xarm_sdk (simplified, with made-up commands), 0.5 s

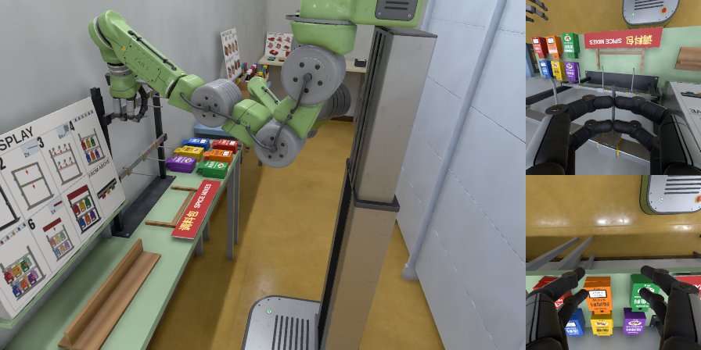R 330 -460 120, 17 0 -99, 0 100 0, 79, tips 18 -48 147, 18 47 147, -18 47 147, -18 -47 147. L 577 7 366, 4 -33 -94, 0 94 -33, 0, tips 18 7 130, 18 -7 130, -18 -7 131, -18 7 131. Base. Camera 97 903 698, 10 -88 -47, -99 -14 6
right.set_servo_cartesian([329.5, -459.8, 120.0, 180.0, 9.7, -179.8])
right.set_gripper_position(530)
right.move_thumb(18.4, -47.5, 146.5)
right.move_index(18.4, 47.0, 146.7)
right.move_middle(-18.4, 47.1, 146.7)
right.move_ring(-18.4, -47.4, 146.5)
left.set_servo_cartesian([577.0, 7.3, 365.9, -160.5, 2.2, -179.5])
left.set_gripper_position(0)
left.move_thumb(18.4, 7.4, 129.9)
left.move_index(18.4, -7.4, 130.3)
left.move_middle(-18.4, -7.4, 130.7)
left.move_ring(-18.4, 7.4, 130.8)
base.move(0.0, 0.0, 0.0)

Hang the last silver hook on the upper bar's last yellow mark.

right.set_servo_cartesian([329.4, -459.8, 120.1, 180.0, 9.8, -179.8])
right.set_gripper_position(531)
right.move_thumb(18.4, -47.6, 146.1)
right.move_index(18.4, 47.7, 146.2)
right.move_middle(-18.4, 47.7, 146.2)
right.move_ring(-18.4, -47.0, 146.2)
left.set_servo_cartesian([577.0, 7.3, 366.1, -160.5, 2.2, -179.5])
left.set_gripper_position(44)
left.move_thumb(18.4, 12.9, 130.2)
left.move_index(18.4, -12.4, 130.5)
left.move_middle(-18.4, -12.9, 131.0)
left.move_ring(-18.4, 12.9, 131.1)
base.move(-0.1, -0.2, 0.0)
